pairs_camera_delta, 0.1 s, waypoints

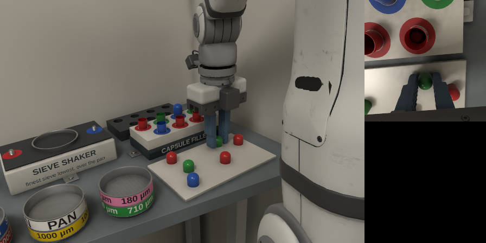R 71 36 611, 5 91 40, 83 -26 50, 21. Camera 305, -5 -91 -41

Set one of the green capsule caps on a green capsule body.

position x=-3 y=-21 z=-5 rotation rx=+0.6 ry=-0.1 rz=+0.4 grip=-4
